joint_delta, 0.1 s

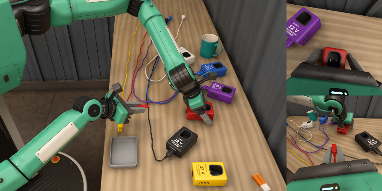R joints 54 -7 -84 90 -151 40 28, 440 371 96, 23 86 -45, 97 -26 0, 18. L joints 68 75 -91 98 -135 59 81, 596 585 18, 41 36 -84, 66 -75 0, 90. Torso joints 654. Camera 928 -131 795, -50 54 -68, 73 68 0

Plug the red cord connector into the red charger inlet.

R500500500500500500500482 L500502500502500501501500
